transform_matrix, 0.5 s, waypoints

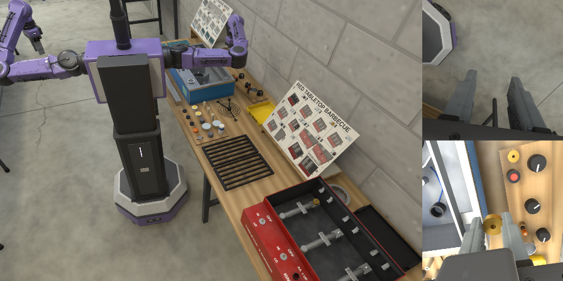R 333 -612 215, 1 -1 -100, 22 -97 1, 24. L 340 460 316, 0 0 -100, 82 57 0, 40. Base. Camera -1130 -113 1052, 66 -18 -73, -21 -98 5
right matrix: 0.975 0.224 0.006 0.333 0.224 -0.975 -0.006 -0.612 0.005 0.007 -1.000 0.215; gripper: 0.024
left matrix: -0.575 0.818 0.004 0.340 0.818 0.575 -0.003 0.460 -0.004 0.002 -1.000 0.316; gripper: 0.040
base: 0.000 0.000 0.000

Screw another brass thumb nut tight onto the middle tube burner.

right matrix: 0.569 0.822 0.004 0.332 0.822 -0.569 0.002 -0.550 0.004 0.002 -1.000 0.248; gripper: 0.021
left matrix: -0.575 0.818 0.004 0.340 0.818 0.575 -0.003 0.460 -0.005 0.002 -1.000 0.316
